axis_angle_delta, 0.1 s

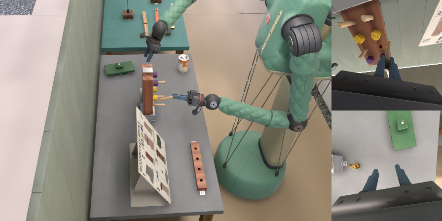R 778 -211 143, 36 9 -93, 23 -97 0, 46. L 646 184 189, 98 -8 16, 0 90 43, 11. Camera 856 1574 1527, -8 -69 -72, -100 8 4

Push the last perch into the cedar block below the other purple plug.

right position: 0.0 0.0 0.0
left position: 1.5 -2.9 0.9; rotation: 0.39 -0.83 -0.41 8.0; gripper: 0.0
